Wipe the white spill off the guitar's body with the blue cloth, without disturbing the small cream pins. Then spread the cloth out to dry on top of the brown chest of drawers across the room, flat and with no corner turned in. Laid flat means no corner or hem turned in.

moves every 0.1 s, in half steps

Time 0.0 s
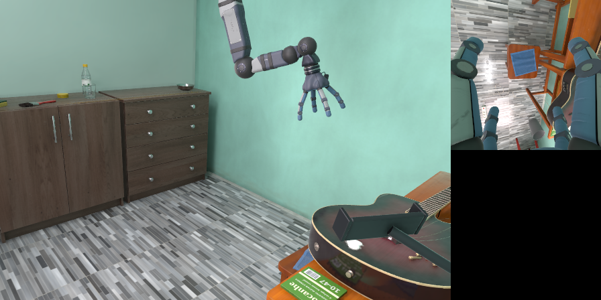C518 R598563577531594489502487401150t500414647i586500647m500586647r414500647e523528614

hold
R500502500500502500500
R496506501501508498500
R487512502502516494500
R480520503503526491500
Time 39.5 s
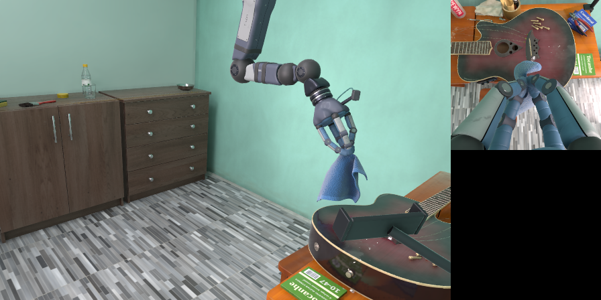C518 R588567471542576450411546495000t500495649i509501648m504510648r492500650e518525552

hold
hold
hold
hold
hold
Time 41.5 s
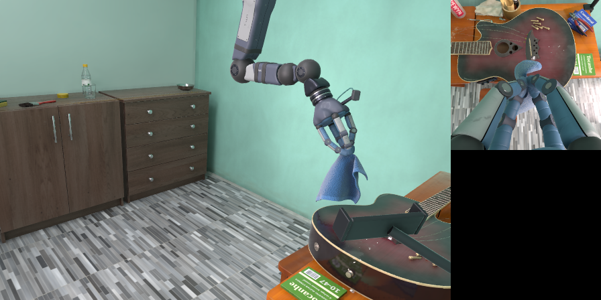C518 R588567471542576450411546495000t500495649i509501648m504510648r492500650e518525552

hold
hold
hold
hold
hold
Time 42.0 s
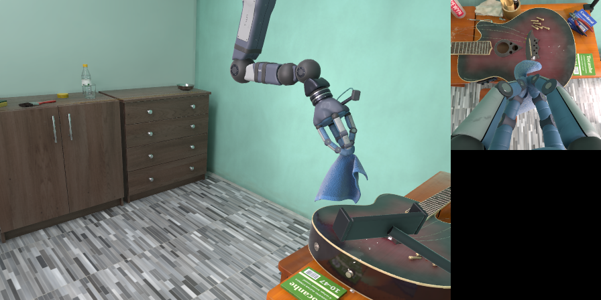C518 R588567471542576450411546495000t500495649i509501648m504510648r492500650e518525552

hold
hold
hold
hold
B497499497
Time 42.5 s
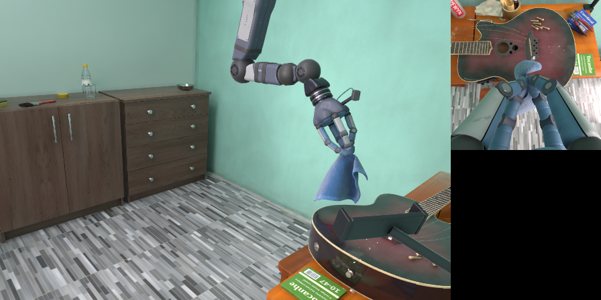C518 R588567471542576450411546496000t500495649i509501648m504510648r492500650e518525552

B493495491
B489491483
B485488476
B480485470
B475482464
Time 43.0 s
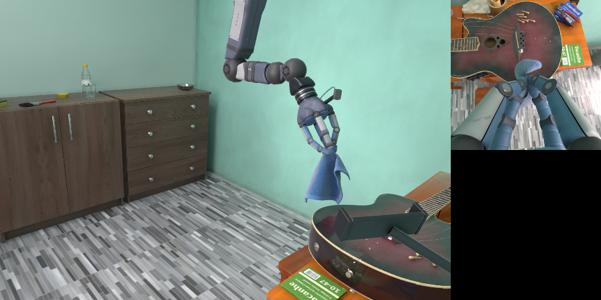C518 R573567471537576446411546503000t500495649i509501648m504510648r492500650e511525557

B471479457
B467476451
B463473446
B459471441
B456470436
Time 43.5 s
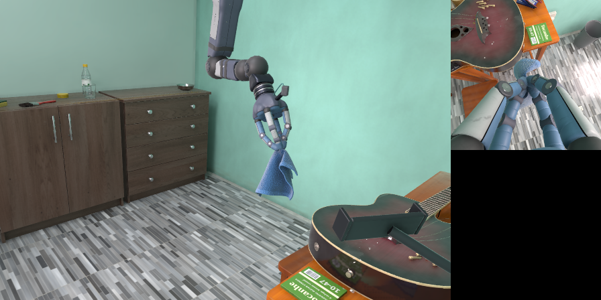C518 R538567476526576440414546521000t500495649i509501648m504510648r492501650e496525572

B453468432
B451466428
B448464425
B446463422
B444462420
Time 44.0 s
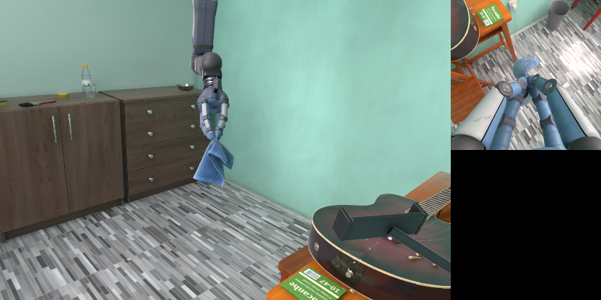C518 R492567495508576435423546544000t500495648i509501648m504510648r492501650e479525598

B443462418
B442461417
B442461416
B442461416
B442461417
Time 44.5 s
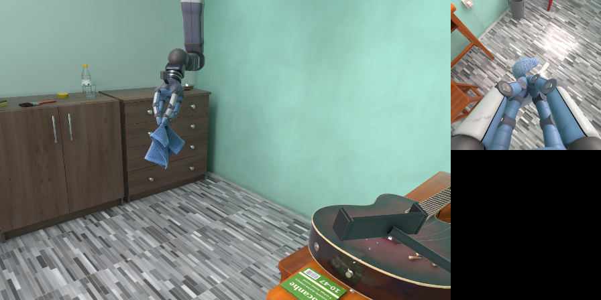C518 R449567531487576436441546566000t500495648i509501648m504510648r492501650e469525633

B443462418
B445463420
B446463422
B448464425
B451466428
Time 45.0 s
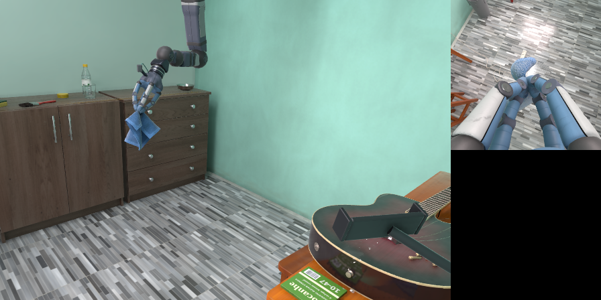C518 R421567575469576443463546581000t500495648i509501648m504510648r492501650e470525667

R501500498 B454468432
B456469436
B459471441
B463474446
B468477452
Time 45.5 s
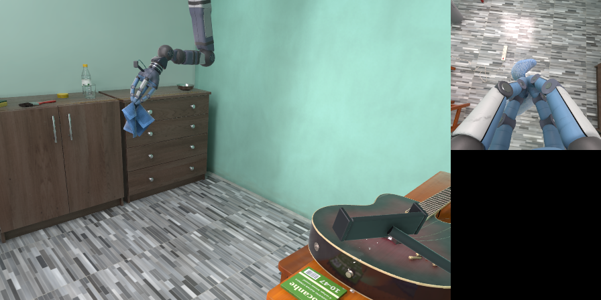C518 R409567613457576451482546587000t500495648i509501648m504510648r492501650e478525693

B472479458
B476482464
B480485470
B484488477
B489492484
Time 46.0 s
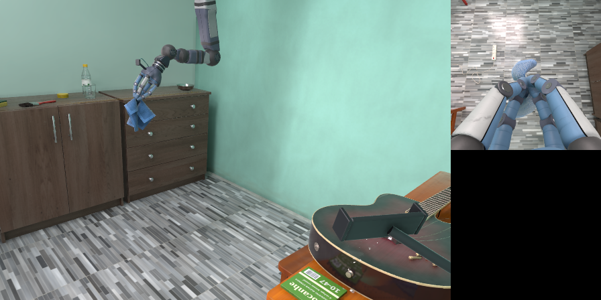C518 R406567634451576457493546589000t500495648i509501648m504510648r492501650e485525706

B494495490
hold
B502497495
B506493490
B509488482
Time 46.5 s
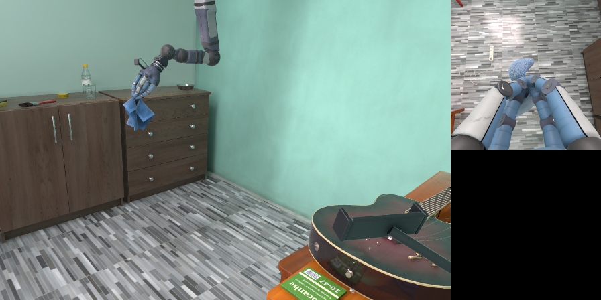C518 R402567638450576459496546589000t500495648i509501648m504510648r492501650e485525708

B512483475
B516478468
B519473462
B521469456
B524466451
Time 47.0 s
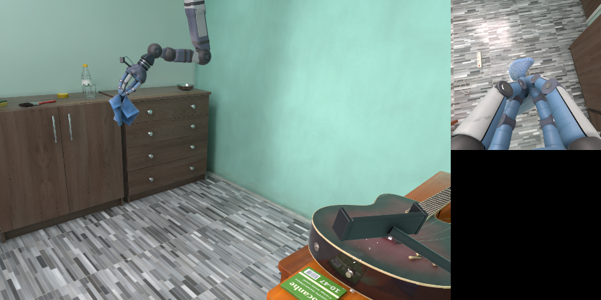C518 R380567656444576466508546589000t500495648i509501648m504510648r492501650e473525713

B526462445
B528458440
B531455435
B533452431
B534449427
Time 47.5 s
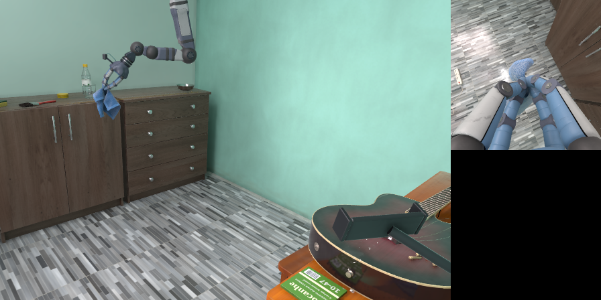C518 R349567693438576480529546584000t500496648i509501648m505510648r492501650e453525725

B535446424
B536445422
B537443420
B538442418
B538441417
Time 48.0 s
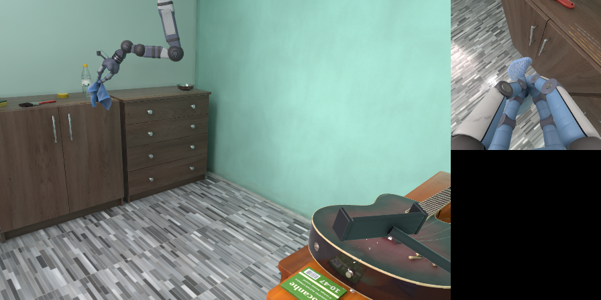C518 R323567749435576500553546571000t500496648i509501648m505510648r492501650e433525748

B538441416
B539441416
B539442417
B538442419
B536443420
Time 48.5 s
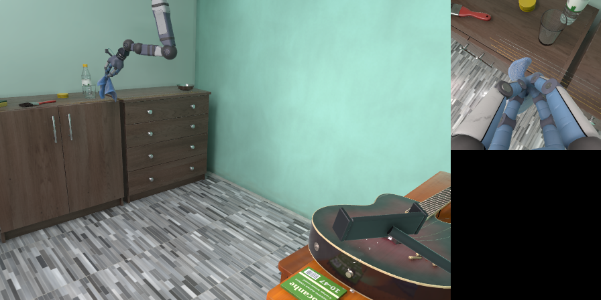C518 R316567812438576520573546551000t500496648i509500648m505510648r492501650e420525778

B535445422
B535448426
B534451429
B531454433
B529456437
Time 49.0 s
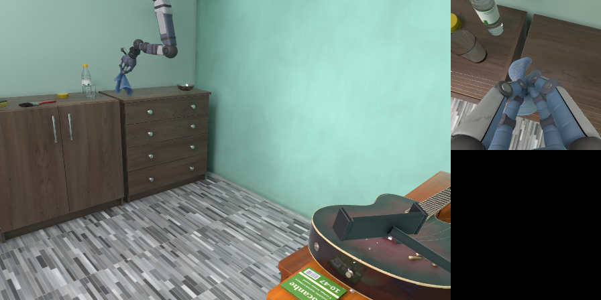C518 R327567866446576536584546530000t500496648i509500648m505510648r492501650e417525806

B528459442
B526464447
B523468453
B520472459
B517476465
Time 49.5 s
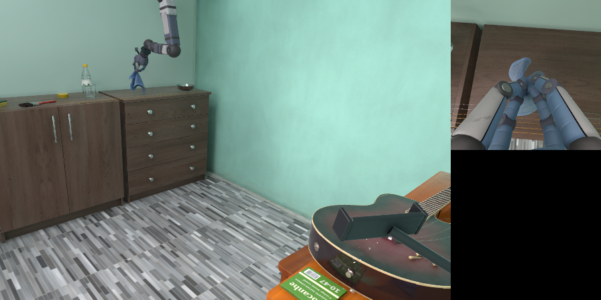C518 R342567901453576546588546514000t500496648i509500648m505510648r492502650e419525825

B514481472
B511485478
B507490485
B504494492
hold
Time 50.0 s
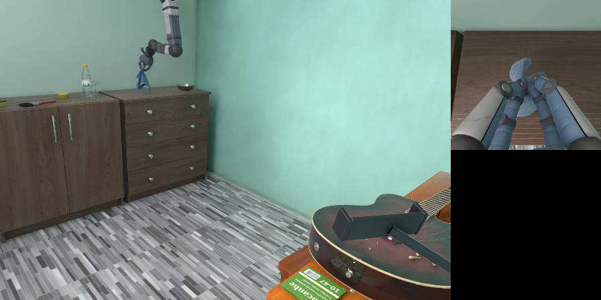C518 R348567911456576549589546508000t500496648i509500648m505510648r492502650e421525832

hold
hold
hold
R488502528
R479504554
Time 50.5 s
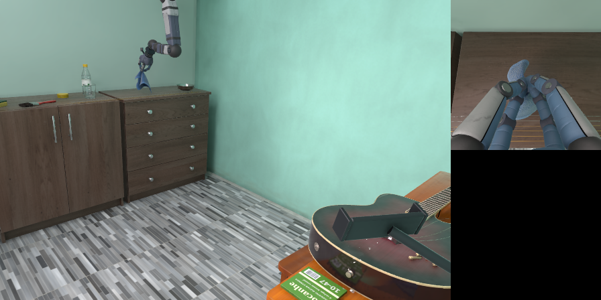C518 R346567915456576549589546508000t500496648i509500648m505510648r492502650e419526834

R473502569498500499500
R475506563
R473504565
R477504560499500497500
R487502538
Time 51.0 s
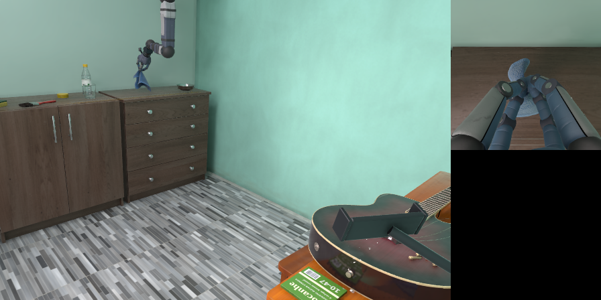C518 R339569932457577548589544508000t500496648i509500648m505510648r492502650e406528848

hold
hold
R500500500
hold
hold
